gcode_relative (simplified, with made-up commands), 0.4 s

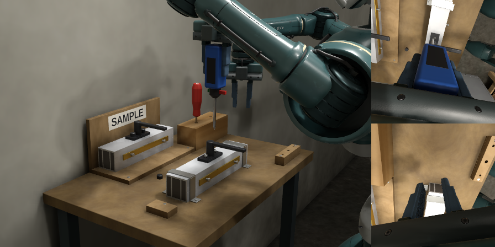R 410 -172 153, 0 0 -100, -94 -34 0, 28. L 397 14 281, 0 0 -100, -100 7 0, 42. Base. Camera -161 1048 497, 51 -81 -29, -85 -53 0

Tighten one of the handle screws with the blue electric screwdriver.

T2 G91 G1 X0.0 Y0.0 Z0.0 A0.0 B0.0 C0.0 S31.8
M100 (base) -1.1 0.0 1.8
